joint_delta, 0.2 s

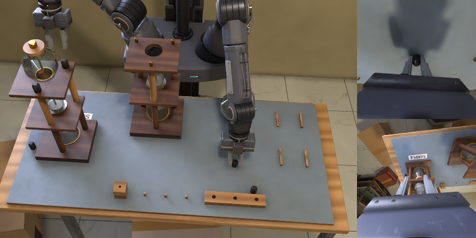R joints -66 -40 -46 105 -52 95 14, 315 -399 319, 26 0 -97, 0 100 0, 38. L joints -24 52 -39 95 24 25 -21, 557 223 32, 26 1 -97, -1 100 0, 21. Torso joints 505. Base. Camera 1317 86 1280, -60 -5 -80, -7 100 0

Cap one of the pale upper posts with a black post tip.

L492490492502495510504479 B500500500
